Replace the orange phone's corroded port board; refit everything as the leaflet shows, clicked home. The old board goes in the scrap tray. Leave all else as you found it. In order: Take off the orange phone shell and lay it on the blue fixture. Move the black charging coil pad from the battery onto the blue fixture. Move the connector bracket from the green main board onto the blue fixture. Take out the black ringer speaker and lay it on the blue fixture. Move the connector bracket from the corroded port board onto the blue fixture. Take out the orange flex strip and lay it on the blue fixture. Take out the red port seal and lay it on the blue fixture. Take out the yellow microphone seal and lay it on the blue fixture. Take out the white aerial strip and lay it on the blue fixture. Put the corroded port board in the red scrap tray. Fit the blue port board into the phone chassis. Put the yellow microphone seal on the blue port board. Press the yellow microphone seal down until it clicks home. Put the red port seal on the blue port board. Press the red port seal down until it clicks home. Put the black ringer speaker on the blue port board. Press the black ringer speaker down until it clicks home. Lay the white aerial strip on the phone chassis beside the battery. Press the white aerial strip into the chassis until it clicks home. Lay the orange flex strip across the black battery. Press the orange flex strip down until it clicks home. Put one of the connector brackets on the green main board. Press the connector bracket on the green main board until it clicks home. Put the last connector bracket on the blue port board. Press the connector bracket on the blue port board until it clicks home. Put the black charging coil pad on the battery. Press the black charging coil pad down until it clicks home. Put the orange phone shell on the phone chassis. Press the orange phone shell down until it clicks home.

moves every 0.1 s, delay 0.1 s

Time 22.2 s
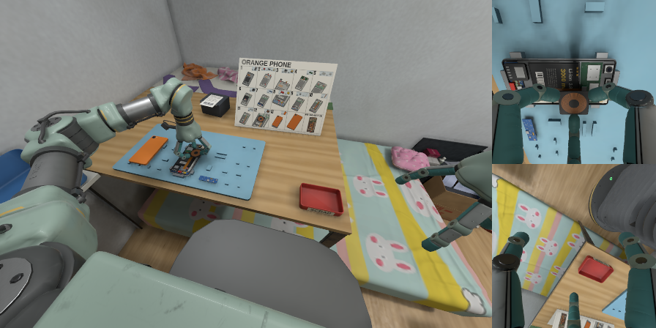C549 R595575285500600500403500525142t500418647i571541647m429541647e642535237 L453615370500600500473500596045t500531632i527484633m474486632e402561325

L553507533e561508528
L539510524
L526511516
L514512508
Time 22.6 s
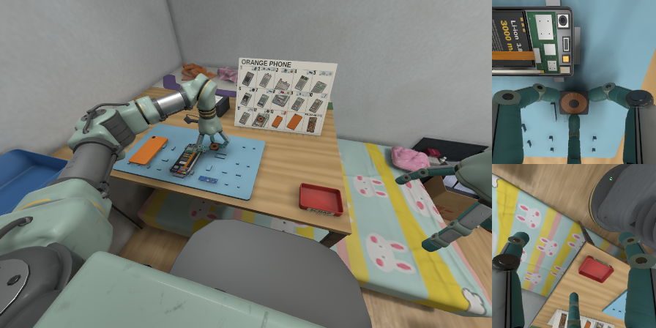C549 R594576285500600500403500525142t500418647i571541647m429541647e642535237 L469618380499600500473500596045t500531632i527484633m474486632e417563332

L507510503
L502508501
L501505500
hold
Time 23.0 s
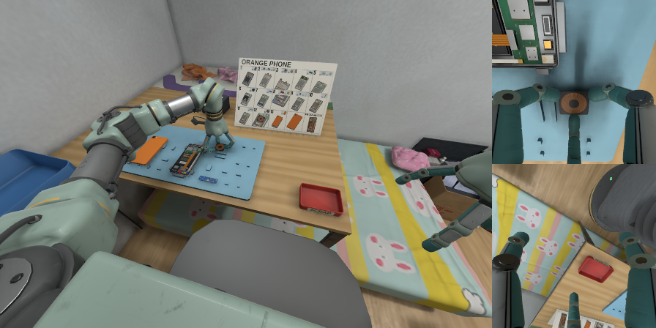C549 R594575285500600500403500525142t500418647i571541647m429541647e642535237 L471621381499600500473500596045t500531632i527484633m474486632e420565333

hold
hold
L499499499
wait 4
L498499499
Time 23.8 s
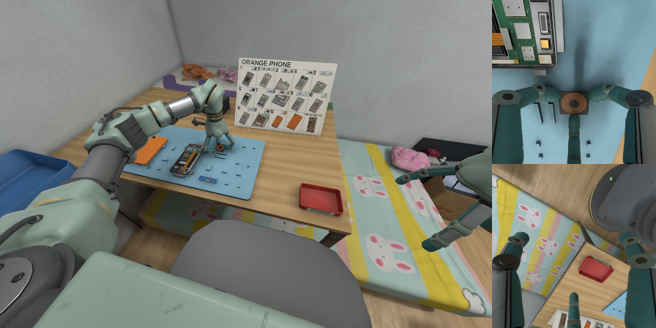C549 R594575285500600500403500525142t500418647i571541647m429541647e642535237 L471622381500600500473500596045t500531632i527484633m474486632e420565333

hold
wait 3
Lt500497499m503501499
Lt500499501i498501500m500500501
Lt500502502i502499502m497498503
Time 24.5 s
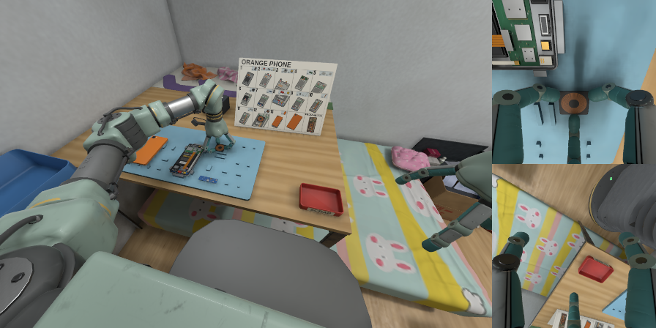C549 R594575285500600500403500525142t500418647i571541647m429541647e642535237 L471622381500600500473500596045t500531633i527484633m474486632e419565333

Lt500502501i503499502m496497503
L500500499
Lt500502501i503499502
Lt500501501m496497502
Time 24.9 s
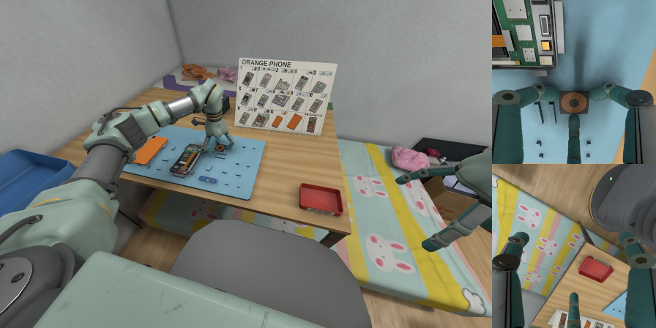C549 R594575285500600500403500525142t500418647i571541647m429541647e642535237 L471622381500600500473500596049t500533634i528484634m473484634e419565333

Li503499502
Li503498502m496497502
Lm496498502
Li504498502m496498502
hold
Lm495498502
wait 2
L499498498t500501500i504498502m495498502
L499495498
L498489498500501500500i504497501
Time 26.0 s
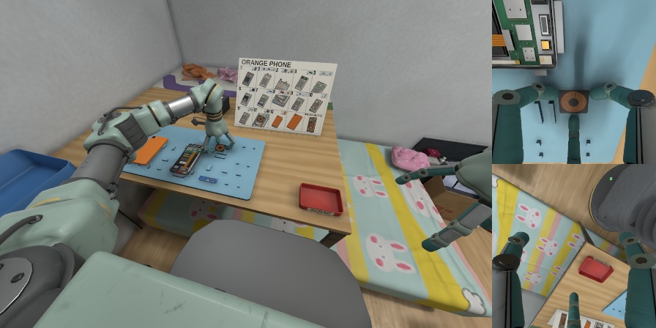C549 R594575285500600500403500525142t500418647i571541647m429541647e642535237 L471621381500600500473500596053t500534635i530483636m469483635e419565333

L495484497500503500500
L484480493500510500500i499500499m501500499
L470481487500518500500i497502499m503501499
L455485481500527500500m504502499
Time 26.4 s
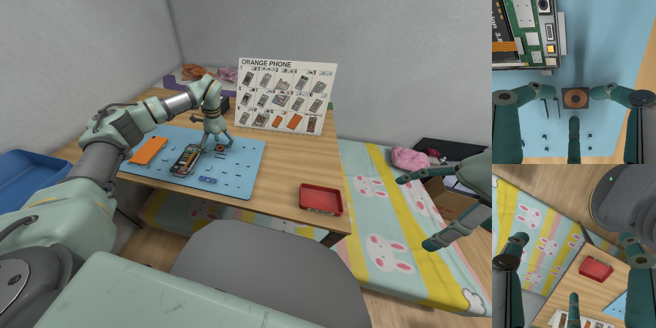C549 R594575285500600500403500525142t500418647i571541647m429541647e642535237 L466616379499600500483500599055t500534635i531482635m469482635e416562332

L446489478500533500500
L448494478499532500500
L455498481499528500500
L467501485499521500500t500499500
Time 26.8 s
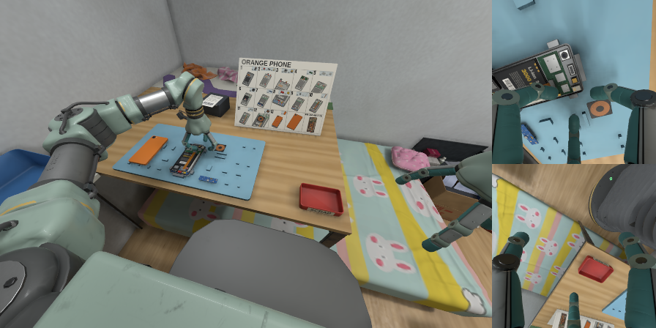C549 R594575285500600500403500525142t500418647i571541647m429541647e642535237 L453614374499600500511500599052t500534635i529483635m471483635e402559325

L477503490500515500500
L486503494
hold
L497500498
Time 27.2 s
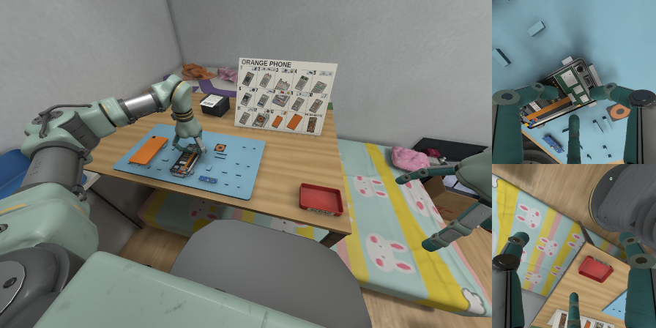C549 R594575285500600500403500525142t500418647i571541647m429541647e642535237 L447615372499600500524500597052t500534635i529483635m471483635e397558322

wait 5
L501499499
hold
hold
hold
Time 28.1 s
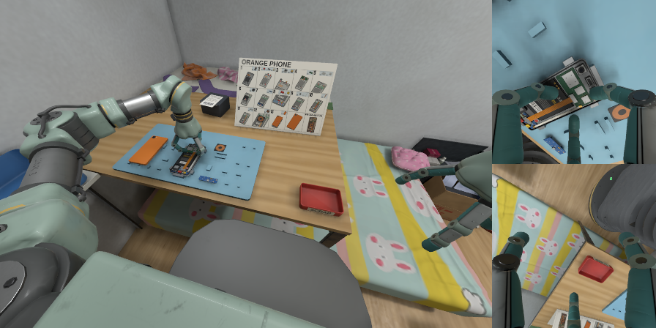C549 R594575285500600500403500525142t500418647i571541647m429541647e642535237 L447616371499600500524500597052t500534635i529483635m471483635e397558322

hold
L500500499t500492498i493504497m507504497
L500502499t500488498i490506497m510506497
L500503499m509505498
L500503499
L499503499t500497500i496502500m504502500
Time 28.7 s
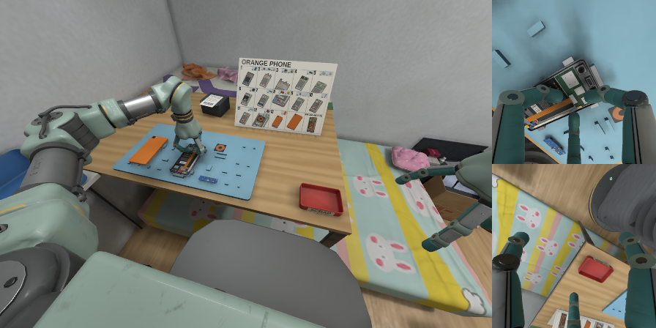C549 R594575285500600500403500525142t500418647i571541647m429541647e642535237 L447616371499600500524500597031t500523633i521488632m479488633e397559322

L499503499t500496499i498501499m502501499
Lt500498500i498501500m502501500
L500502499t500500499i498501499m503502499
Lt500501500i499501500m501501500
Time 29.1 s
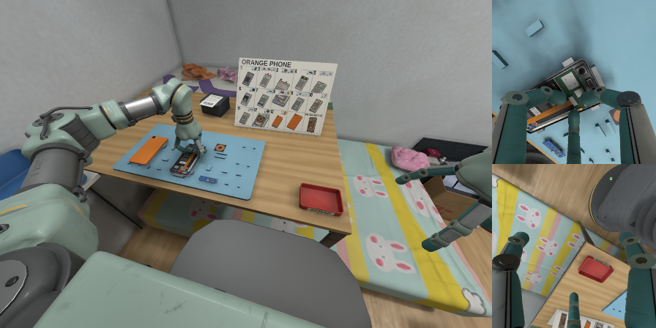C549 R594575285500600500403500525142t500418647i571541647m429541647e642535237 L447618371499600500524500597024t500519632i518490632m482490632e397559322

L500501499t500499499i498501499m502501498
Lt500501501i501500501m500500501
L500500499t500500501i500500501
L500500499m499499501
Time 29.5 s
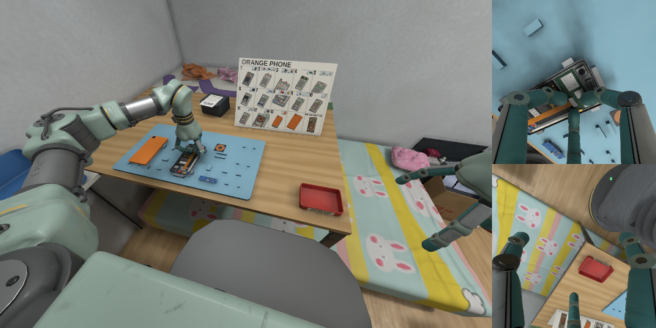C549 R594575285500600500403500525142t500418647i571541647m429541647e642535237 L447618371499600500524500597024t500520633i517490632m483490632e397560322

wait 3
Lt500495500i496502500m503502500
Lm504502500
Lt500495499i496502500
Lt500496500i496502501m504502501
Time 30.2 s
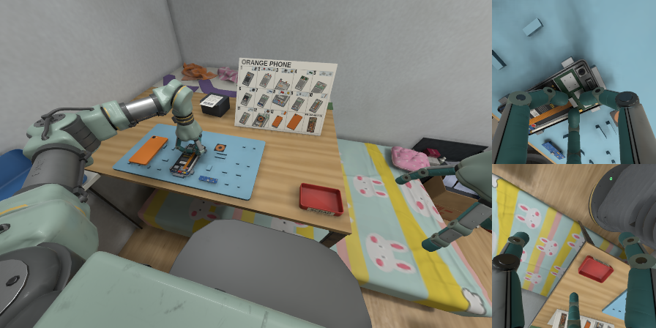C549 R594575285500600500403500525142t500418647i571541647m429541647e642535237 L447618371499600500524500597017t500516633i514492632m486492632e397560322

Lt500496500i496502501m504502501
Lt500496500i501500500m499500500
L499501500t500496500i500499499
Lt500496500m499499499
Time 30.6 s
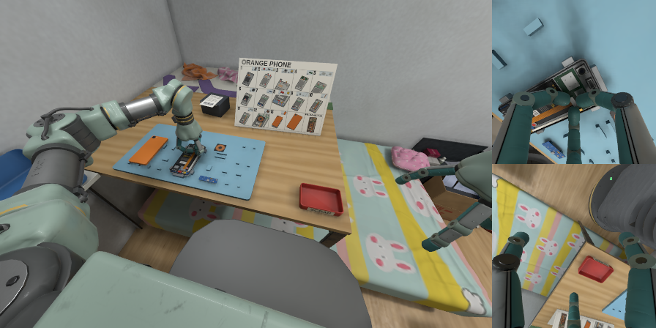C549 R594575285500600500403500525142t500418647i571541647m429541647e642535237 L447618371499600500524500597012t500511633i513493633m487493633e397560322

Lt500495500
Lt500495500
Lt500500499i499501499m501501499
Lt500499498i496503498m504503498
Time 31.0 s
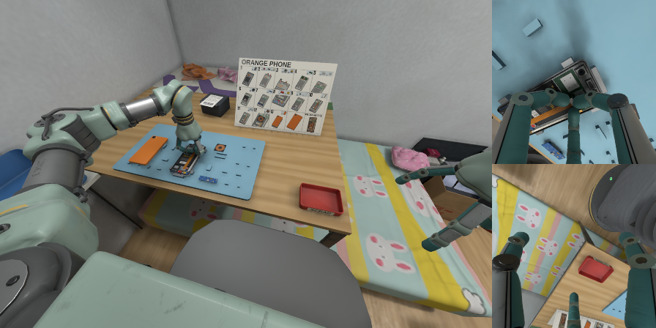C549 R594575285500600500403500525142t500418647i571541647m429541647e642535237 L447619372499600500524500597010t500507632i513492632m486492632e397560322

Li496503497
hold
Li496502498
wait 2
L500498499
L500496499
L500493500
L502490500500501500500i495502497
L510489500500504499500m505502497
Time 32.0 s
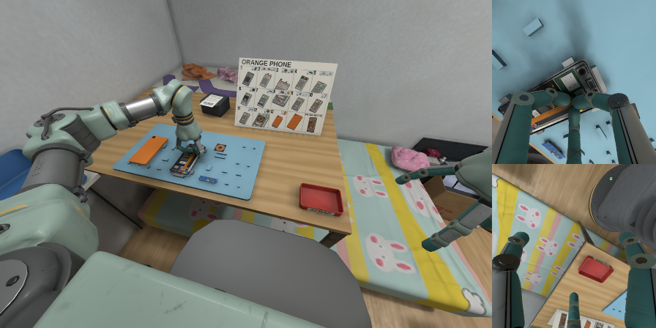C549 R594575285500600500403500525142t500418647i571541647m429541647e642535237 L447617371499600500524500597009t500507632i513493632m486493632e397559322

L520491500500508500500
L537493500500514500500m505501497
L552495500500519500500
L568497500500525500500
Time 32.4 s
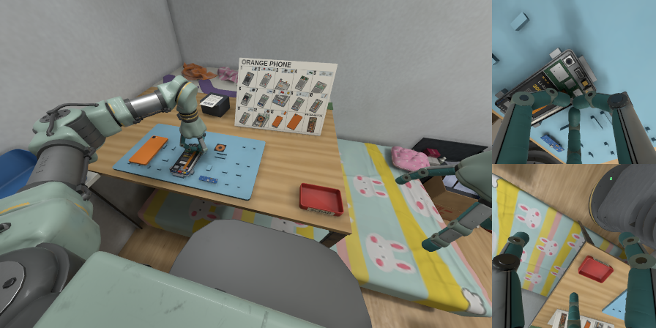C549 R594575285500600500403500525142t500418647i571541647m429541647e642535237 L458615372500600500538500593009t500507632i513493632m487493632e402558326

L577500500500529500500
L577503500500529500500
L570506500500526500500
L554509499500520500500
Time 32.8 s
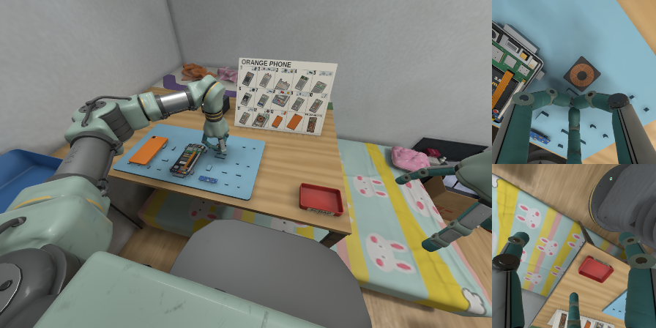C549 R595575285500600500403500525142t500418647i571541647m429541647e642535237 L480617372499600500562501578009t500507632i513493632m487493632e419558333

L537511499501514499500
L520511499
L509511499
L503508499
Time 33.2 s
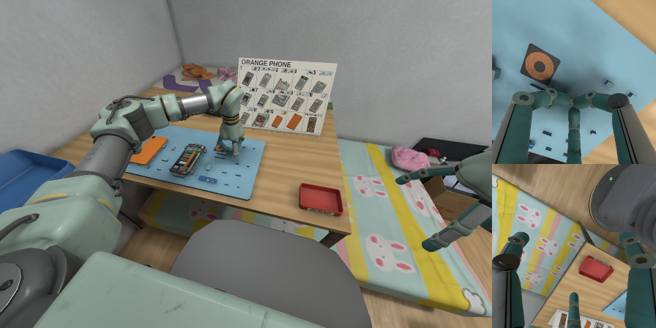C549 R594575285500600500403500525142t500418647i571541647m429541647e642535237 L487620372500600500569500572009t500507632i513493632m487493632e426559335

L500505499
L500503499500500500500t500499500i495501497
hold
L499500499
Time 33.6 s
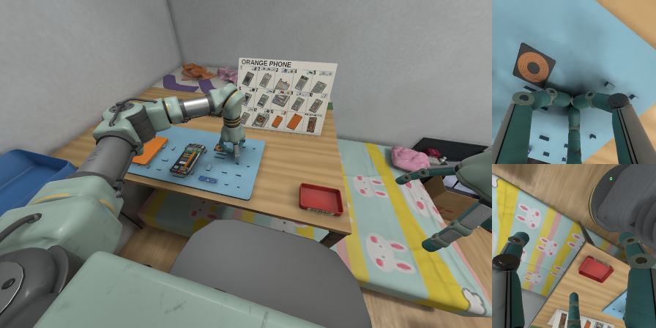C549 R594575285500600500403500525142t500418647i571541647m429541647e642535237 L487621372500600500569500572009t500507632i513493632m487493632e427560335

hold
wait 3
L498500499
hold
Lt500500501m506501496
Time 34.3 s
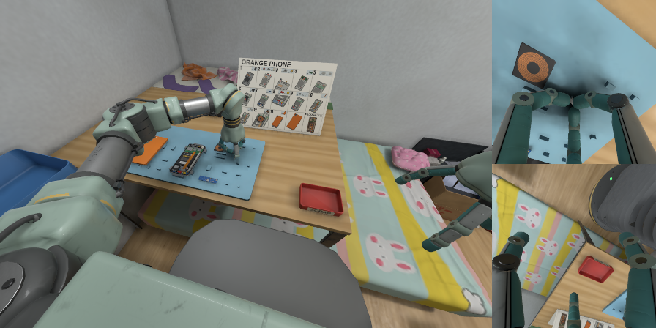C549 R594575285500600500403500525142t500418647i571541647m429541647e642535237 L487621372500600500569500572009t500507632i513493632m486493632e427560336

hold
hold
Lt500501500i497501498m503501498
L498501499t500500499i499500500m500501500
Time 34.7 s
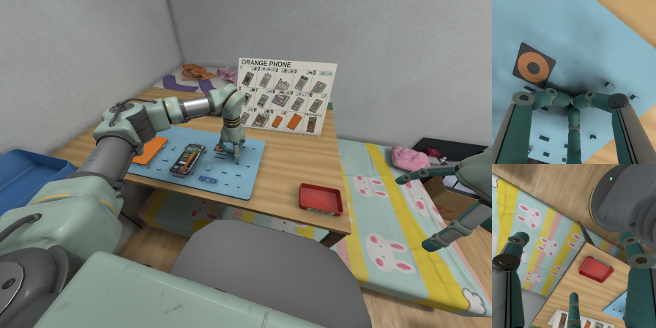C549 R594575285500600500403500525142t500418647i571541647m429541647e642535237 L487621372500600500569500572009t500507632i513493632m487493632e427560336

Lt500502500i501499500m499499500
Lt500503500i503498500m497498500
Lt500504500i504497500m496497500
Lt500512502i506497500m494496500
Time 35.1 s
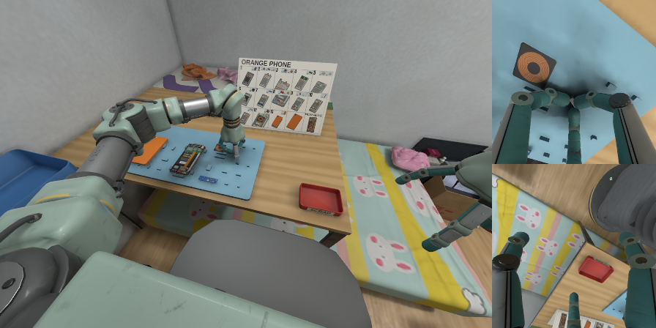C549 R594575285500600500403500525142t500418647i571541647m429541647e642535237 L487622372500600500569500572016t500511631i516491632m484491632e427561336

Lt500512501i503498500m497498500
Lt500508501i501500501m500500501
hold
hold
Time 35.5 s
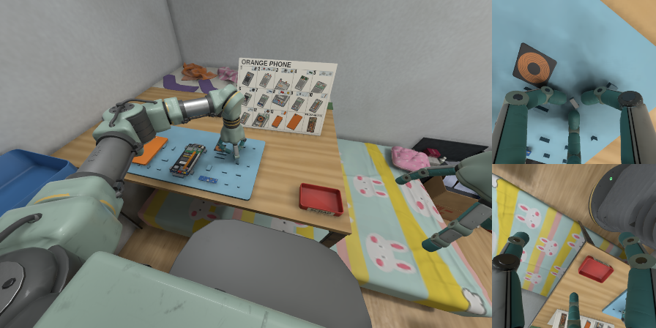C549 R594575285500600500403500525142t500418647i571541647m429541647e642535237 L487622372500600500569500572025t500521633i518490633m482490633e427561335

L500498500
hold
Lt500499500
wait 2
L500495499t500506500i505497500m495497500
L499491499
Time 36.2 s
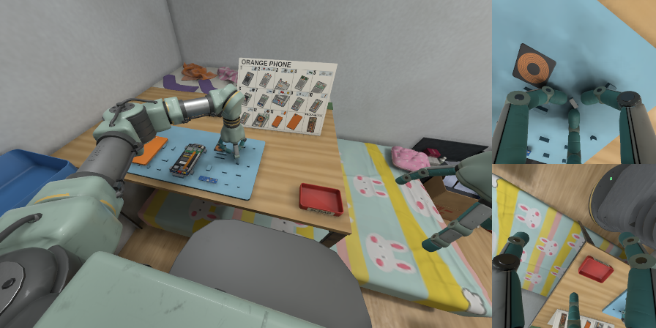C549 R594575285500600500403500525142t500418647i571541647m429541647e642535237 L487621372500600500569500572028t500522633i519489633m481489633e427560335

L496486497500501500500
L489483495500503500500
L474483489500507500500e476492494
L458484482500512500500e458493487
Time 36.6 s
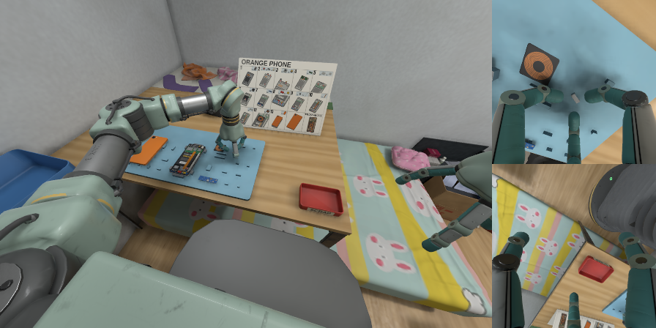C549 R594575285500600500403500525142t500418647i571541647m429541647e642535237 L485618371500600500571500570035t500526633i522487633m478487633e424558335

L442488475500516500500
L430490470500519500500
L424493467499521500500
L422495466499521500500
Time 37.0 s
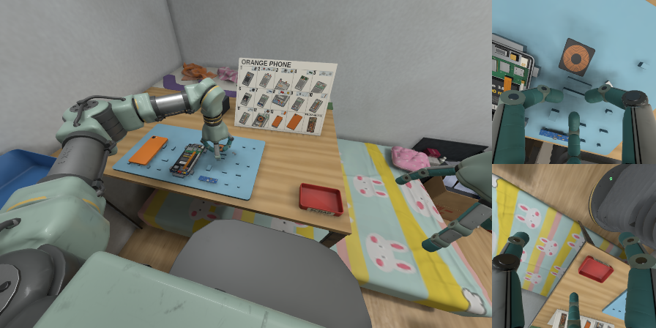C549 R594575285500600500403500525142t500418647i571541647m429541647e642535237 L467615364500600501582500557036t500526633i523487633m478487633e406556328

L422497466499522500500
L425498467499521500500
L434500470499519500500
L446501475499515500500
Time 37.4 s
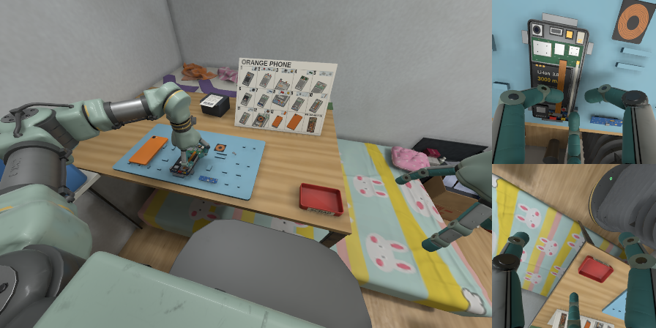C549 R594575285500600500403500525142t500418647i571541647m429541647e642535237 L442614353500600500594500535036t500526633i523487633m478487633e386554314

L460502482500511500500
L472503487500507500500
L484502492500505500500
hold
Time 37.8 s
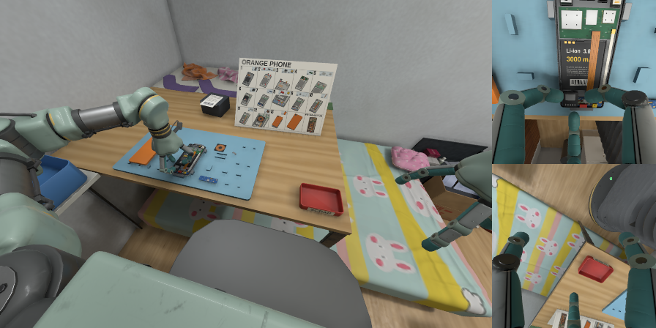C549 R595575285500600500403500525142t500418647i571541647m429541647e642535237 L434615350500600500596500528036t500526633i523487633m478487633e379553306

hold
hold
hold
L500502499
L500506499
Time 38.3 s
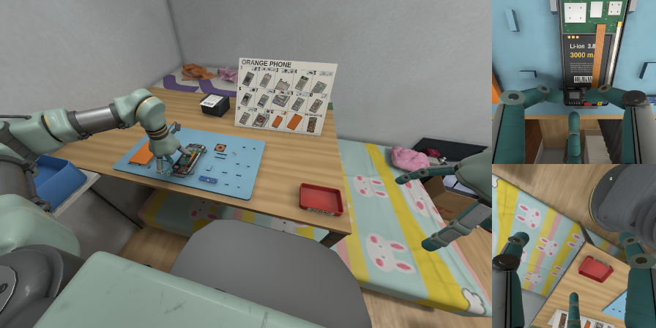C549 R594575285500600500403500525142t500418647i571541647m429541647e642535237 L433616349500600500596500527036t500526633i523487633m478487633e378553305

L500508499
L500507499
L500505499
L500503499
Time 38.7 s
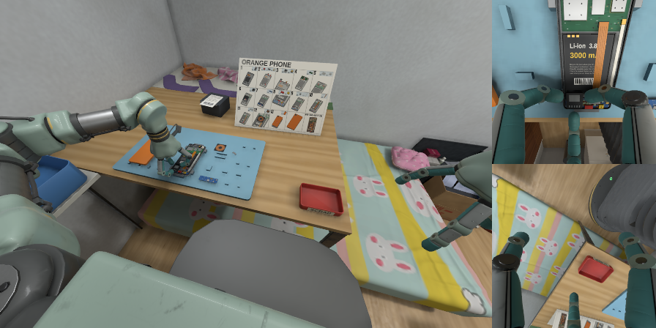C549 R594575285500600500403500525142t500418647i571541647m429541647e642535237 L433618349500600500596500527036t500526633i523487633m478487633e378554305

hold
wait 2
Lt500495501i492504500m505503500
Li491505500
Li495503500
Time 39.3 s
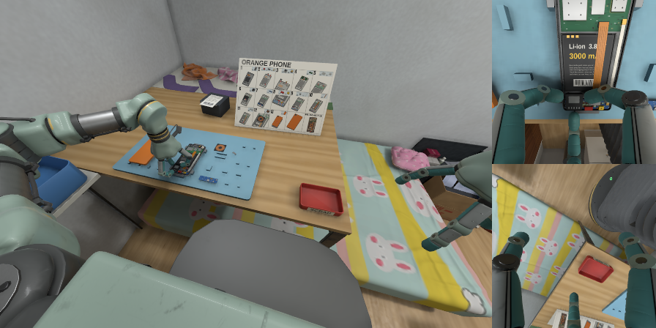C549 R594575285500600500403500525142t500418647i571541647m429541647e642535237 L434618349500600500596500527031t500524633i520489633m480488633e378555305

Lt500501500i499500500m505503500
Lt500500499i498501499m501500500
Lt500498498i495503497m503502498
Lt500496497i492504496m506503496
Lt500494497i490505495m508504495
hold
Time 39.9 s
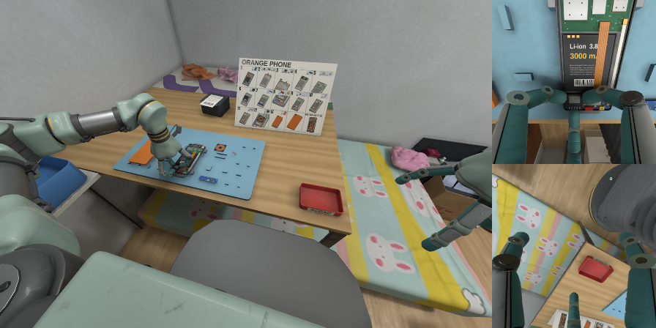C549 R594575285500600500403500525142t500418647i571541647m429541647e642535237 L433618349500600500596500527027t500523633i518490633m483490633e378554305

hold
L500499499
L500497499
L500495499
L502492499t500495497i491504495m507503496
L507490501500503500500t500496498i493504496m505503497
L515490505500507500500t500496497i492504495m506503496
L527492510500513500500m505503497
L540494516500519500500
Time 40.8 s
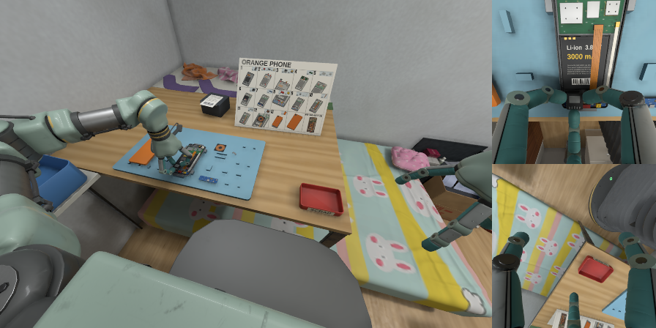C549 R594575285500600500403500525142t500418647i571541647m429541647e642535237 L436616350500600500597500523027t500523633i518490634m483490633e381554308

L554497521500526500500t500496498i493504496
L564500525500531500500
L563503524500531500500
L556506521501527500500
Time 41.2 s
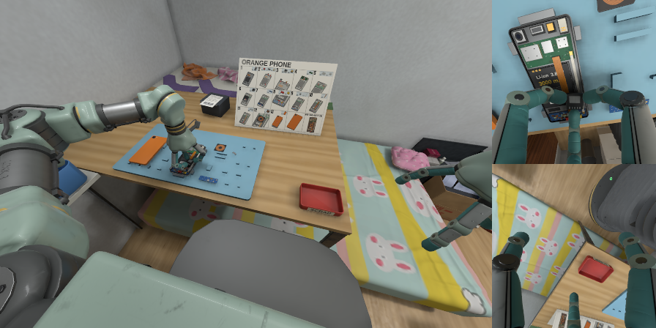C549 R595575285500600500403500525142t500418647i571541647m429541647e642535237 L451616357500600500600500498027t500523633i518490633m482490633e394553320

L540509515501520500500
L526511509501513499500
L514512505
L506510502
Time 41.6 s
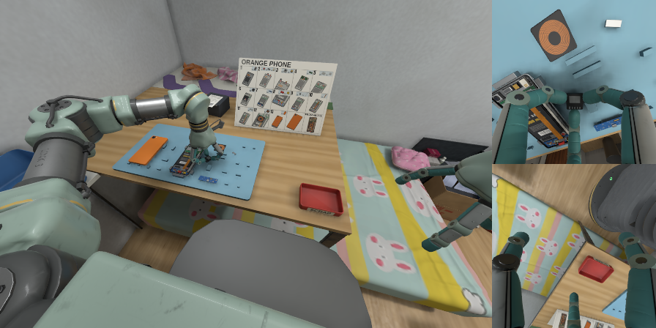C549 R594575285500600500403500525142t500418647i571541647m429541647e642535237 L463618361500600500597500477027t500523633i518490633m482490633e403554326

L502507501
L500505500
hold
hold
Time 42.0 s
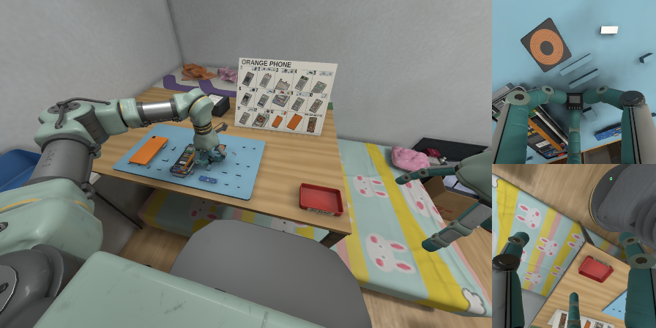C549 R594575285500600500403500525142t500418647i571541647m429541647e642535237 L464621362500600500597500476027t500523633i518490633m482490633e403556326

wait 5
L500500499
hold
hold
Lt500498499i496502498m503501499
Lt500500499i500500501m501500500
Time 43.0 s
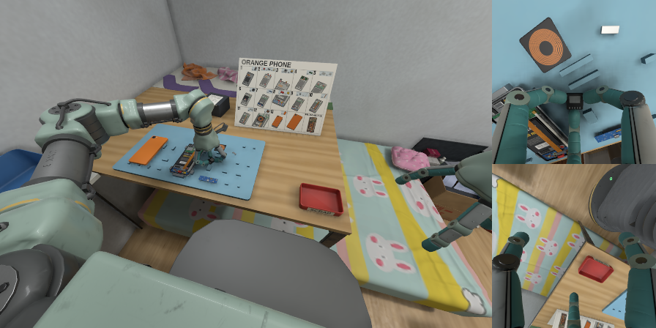C549 R594575285500600500403500525142t500418647i571541647m429541647e642535237 L464621362500600501597500476027t500523633i519490634m483490633e403556326

Lt500502500i501499500m499499500
L499500499500501500500t500503500i503498500m497498500
Lt500504500i504498499m496498500
Lt500502500i504498500m496498500
L500499499500500500500m497498500
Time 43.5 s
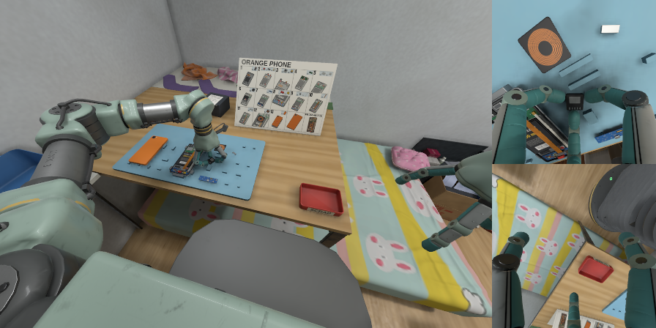C549 R594575285500600500403500525142t500418647i571541647m429541647e642535237 L464622362500600500597500475034t500527633i522488633m479489633e403556326

Lt500499500i501499500
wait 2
L499495499
L499492499
L497486498500499500500
